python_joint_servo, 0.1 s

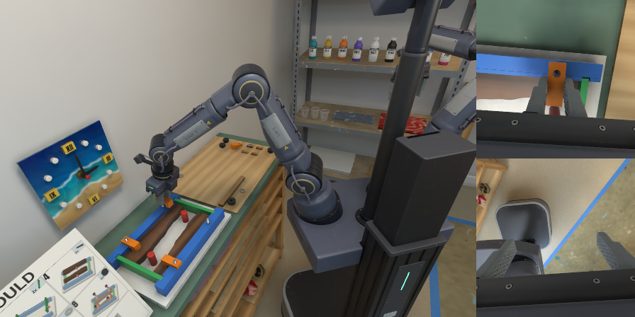R joints -19 -11 -16 100 -23 91 3, 312 -317 1136, 0 0 -100, 0 -100 0, 110. L joints 63 8 -18 94 9 46 -35, 164 661 964, 16 19 -97, 78 -63 0, 21. Torso joints 496. Base. Camera -591 507 1591, 82 -12 -56, -20 -98 -7
right.servo_j([-0.332, -0.188, -0.277, 1.748, -0.400, 1.596, 0.055])
right.gripper.move(0.110)
left.servo_j([1.092, 0.146, -0.322, 1.645, 0.155, 0.802, -0.609])
left.gripper.move(0.021)
torso.move(0.496)
base.move(0.000, 0.000, 0.000)

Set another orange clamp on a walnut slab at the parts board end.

left.servo_j([1.090, 0.144, -0.321, 1.649, 0.152, 0.799, -0.604])
left.gripper.move(0.000)
